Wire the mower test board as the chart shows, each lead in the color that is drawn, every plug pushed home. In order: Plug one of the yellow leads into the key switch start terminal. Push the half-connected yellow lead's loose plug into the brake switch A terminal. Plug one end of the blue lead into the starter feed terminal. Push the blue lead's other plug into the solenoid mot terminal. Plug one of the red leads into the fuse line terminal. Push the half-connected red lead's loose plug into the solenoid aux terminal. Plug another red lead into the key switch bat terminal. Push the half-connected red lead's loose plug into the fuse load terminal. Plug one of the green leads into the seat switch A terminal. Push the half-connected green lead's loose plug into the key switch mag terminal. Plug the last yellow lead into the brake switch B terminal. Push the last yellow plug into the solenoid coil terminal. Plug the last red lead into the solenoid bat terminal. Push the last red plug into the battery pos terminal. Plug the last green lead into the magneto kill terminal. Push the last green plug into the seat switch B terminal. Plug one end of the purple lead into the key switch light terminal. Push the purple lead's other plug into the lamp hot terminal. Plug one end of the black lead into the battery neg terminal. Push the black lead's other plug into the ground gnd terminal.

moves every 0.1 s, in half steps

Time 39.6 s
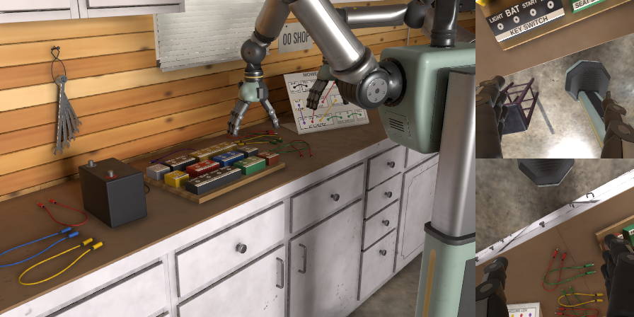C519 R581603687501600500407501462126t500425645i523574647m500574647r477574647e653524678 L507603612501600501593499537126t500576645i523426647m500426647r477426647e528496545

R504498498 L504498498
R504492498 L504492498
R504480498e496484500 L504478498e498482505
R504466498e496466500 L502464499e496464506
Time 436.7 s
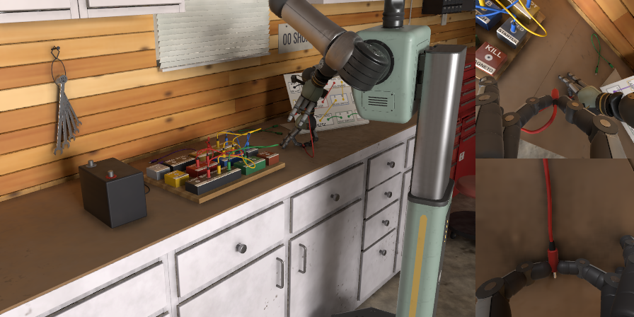C519 R566666748489599499401489492005t500487627i523588640m500510629r477590640e641570768 L556612706462578550531459586005t500513644i523416643m500490646r477420645e534511639

Ri500493504
Ri500493504
R501496497 L498500494501498497500
R501490497i500493503m500487493 L492500490501494493500
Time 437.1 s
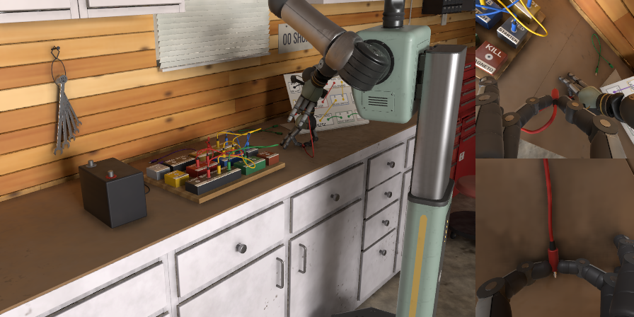C519 R566666748489599499401489492005t500488627i523583643m500510629r477589640e641570768 L556612705463578550529459586005t500513644i523416643m500490646r477420645e533511639

R501476497500500500500 L481500484503486486500
R500462494498500501500 L469498476505478476500
R494450490490500506500 L458500465505472465500
R485442485479502513500 L448500457505466459500
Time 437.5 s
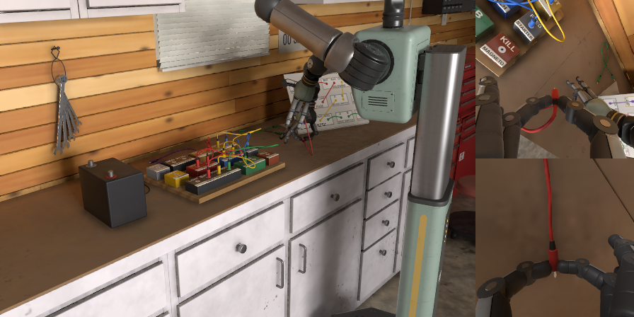C519 R565657747485599493401485493005t500488628i523578645m500510630r477589640e643568768 L548613700471584547504452588005t500513644i523416643m500490646r477420645e522513630

R475442476466504518500 L440502453504464457500e417528398
R464444465452504524500 L435502451502462456500e427530389
R455444458442506528500 L432502450497464456500e436536386
R447438450440508529500 L427502448493466455500e448538387
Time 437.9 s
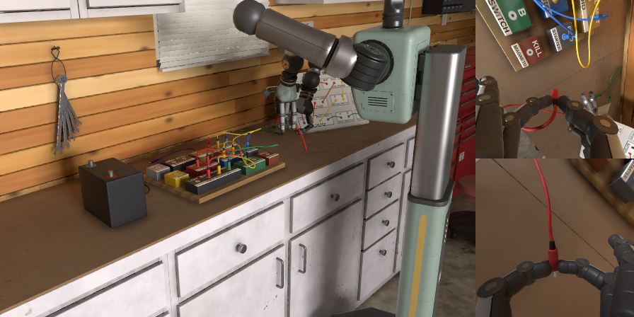C519 R558646739470589465405469504005t500488628i523578645m500510630r477589640e652565768 L535613691485590542469456584005t500513644i523416643m500490646r477420645e506520606

R440434442443510525500 L423502445492470458500
R433430437448512521500 L420504442488474460500
R432430433457512516500e483508500 L420504442485480463500
R431428431466514512500e477508501 L421502444484486466500
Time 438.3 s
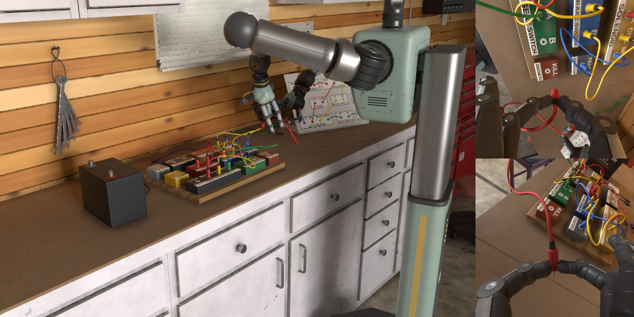C519 R541629724453562437412461528005t500487628i523578645m500510630r477589640e651567768 L516614678509595531440481578005t500513644i523416643m500490646r477420645e499527585

R435430436473514507500 L426502446485492469500
R447440444478514505500 L435502453488496477500
R458452455484512504500 L451502464491498482500
R472468468490508502500 L468500474493500488500
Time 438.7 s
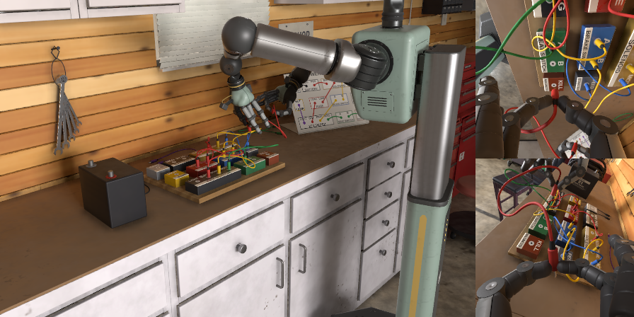C519 R529617713445551434416463541005t500488628i523578645m500510630r477589640e646570768 L503615669525594523436498577005t500513644i523416643m500490646r477420645e498530578

R484480483494504502500m500487491 L483500485495502493500
hold
L501498497
R503498497
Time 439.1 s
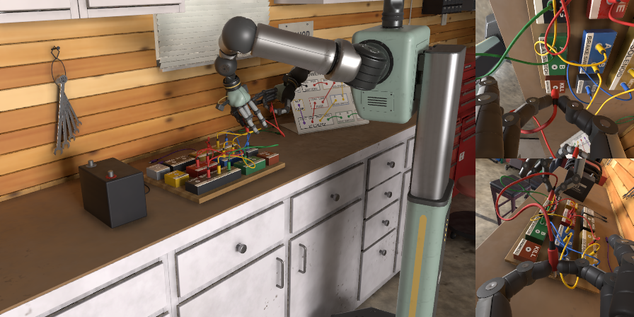C519 R528616712444550434417464543005t500488628i523578645m500510630r477589640e645570768 L502615667527594522437500577005t500513644i523416643m500490646r477420645e498530579

L501498497
R501498497 B500502496
B501507482
B503514464
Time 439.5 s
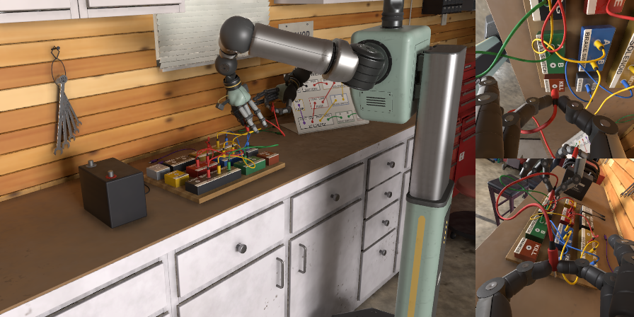C519 R529616713443550435418463544005t500488628i523578645m500510630r477589640e648570766 L502615669527594521438500579005t500513644i523416643m500490646r477420645e497530581

B504520450
B504524442
B504524442
B504522447
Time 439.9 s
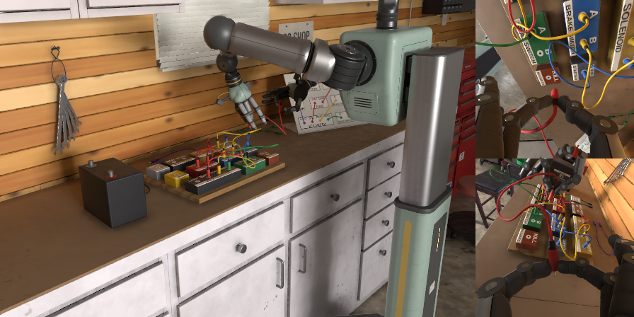C519 R540616721432550447428463559005t500487628i523578645m500510630r477589640e664570754 L505615683531594516454500589005t500513644i523416643m500490646r477420645e485530596

B503516460
B501509477
hold
hold
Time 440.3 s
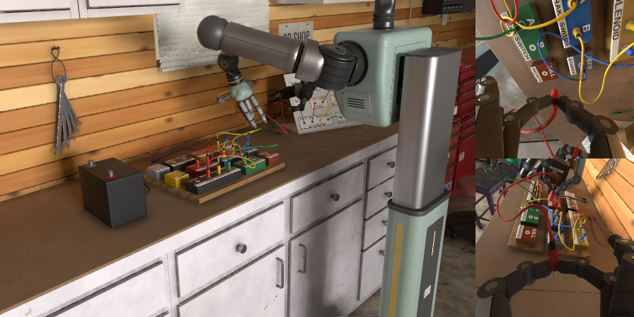C519 R543616723429550451431463563005t500487628i523578645m500510630r477589640e671570747 L506615688531594514459500591005t500513644i523416643m500490646r477420645e480530603

hold
Lt500478489m500535477r500501500
hold
hold
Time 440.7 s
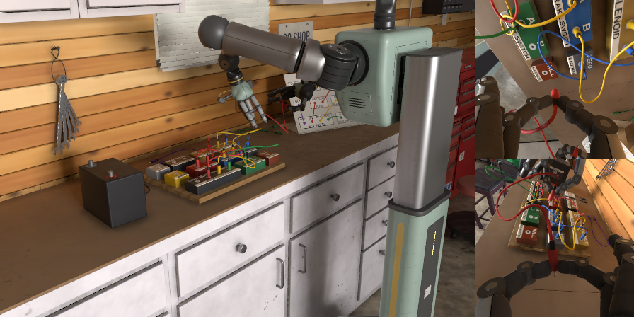C519 R544616724429550451431463563005t500487628i523578645m500510630r477589640e672570747 L507615688531594514459500591005t500513644i523416643m500490646r477422645e480530603

hold
hold
hold
R492496501501502502500 L487500499499502503500
R478494505500504504500 L468500502498502505500
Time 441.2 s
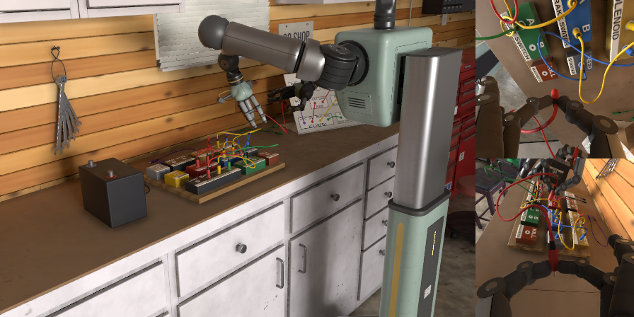C519 R543615724428550451432463563005t500487628i523578645m500510630r477589640e671571747 L505615688531594513460500591005t500513644i523416643m500490646r477421645e481530604

R461494511499506509500t500507497m500486490 L444502506496504510500
R447492517500508511500 L421506508491506515500
R431488522501510513500 L401508512488506518500
R422486525500512517500 L391508514489506520500
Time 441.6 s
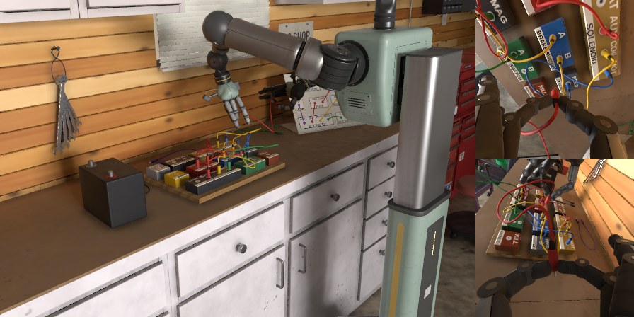C519 R533614727423545454437459566005t500487628i523578645m500510629r477589640e664574748 L492616690524597508463502593005t500513644i523416643m500490646r477421645e484527612

R418486527500514517500 L385510515488506522500
R420486526500514517500 L389512513488504522500
R419484524500514517500e441524498 L407520510489502520500
R419486524500514517500e438520497 L427530506492502516500
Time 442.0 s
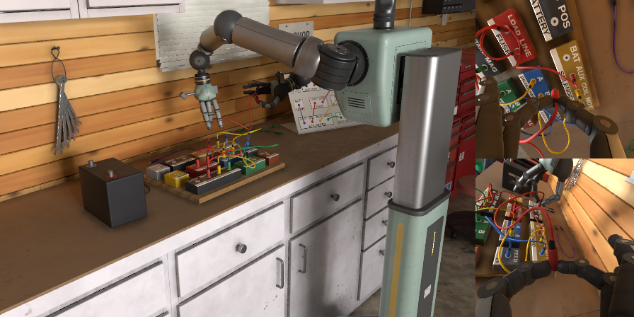C519 R513611734413533463451451572005t500487628i523578645m500510629r477589640e652580748 L465620694508600497466505594005t500513644i523416643m500490646r477421645e492528629

R419486524501514519500 L451544503496502510500
R421486524502514516500 L474554500499500507500
R428486521502512514500 L490554497
R440486518501510513500 L498548494499500503500
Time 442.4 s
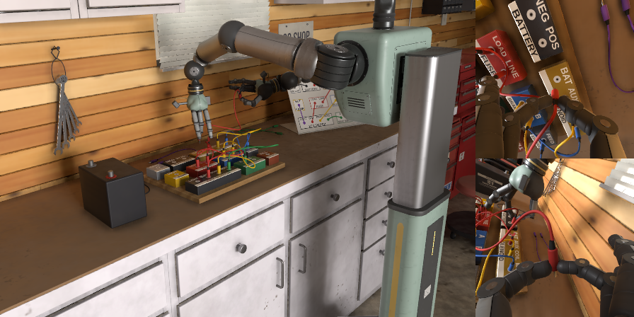C519 R497608740407524471462446575005t500487628i523578645m500510629r477589640e639585746 L457629695503600495466506594005t500513644i523416643m500490646r477421645e494536635

R457492511500508511500 L502536495
R475494508500506506500 L505522496
R491496504 L505510496t500477488m500534479r500501500
R499496498501502502500
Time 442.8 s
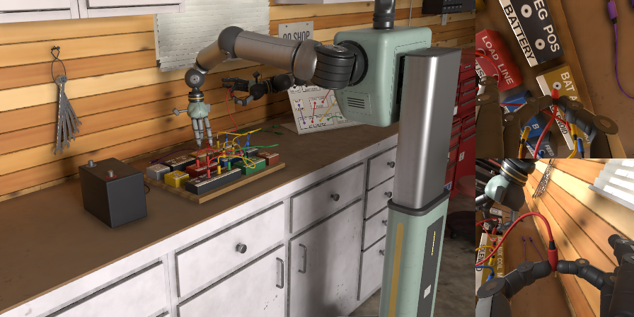C519 R488607743405518475469444577005t500487628i523578645m500510629r477589640e633587745 L457637694502600494466506594005t500513644i523416643m500490646r477422645e494540636

R501498497
hold
hold
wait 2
R504496498 L506498498
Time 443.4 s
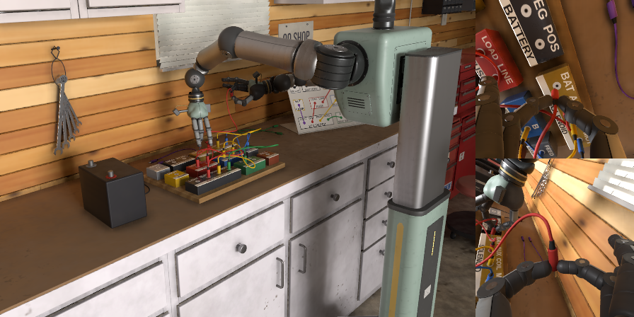C519 R488607743405517476470444577005t500487628i523578645m500510629r477589640e633587745 L457637694502600494466506594005t500513644i523416643m500490646r477423645e494540636

hold
hold
hold
L502500495
L502502495503500501500
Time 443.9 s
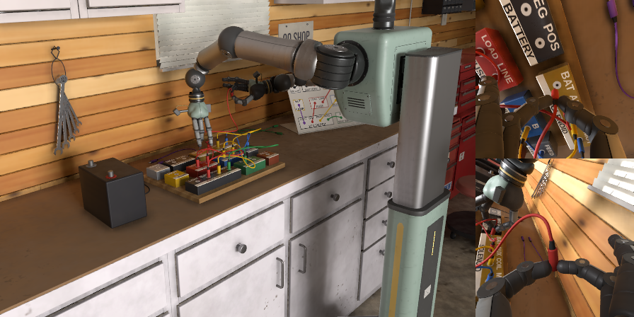C519 R488607743405517476470444577005t500487628i523578645m500510629r477589640e633587745 L457637694502600494466506594005t500513644i523416643m500490646r477423645e494540636

L502506495506500504500
L502508495509500505500
L502508495509500505500e483514479
L503508497e493514492
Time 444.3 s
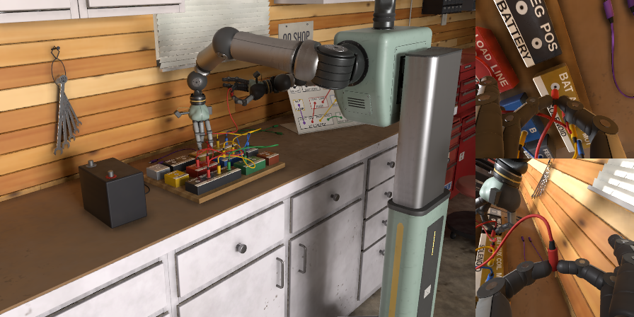C519 R488607743405517476470444577005t500487628i523578645m500510629r477589640e633587745 L457639694498600500466499594005t500513644i523416643m500490646r477423645e489540630

L503510497e498514501
L502508499e500518504
L501510497
L503512497500500500500
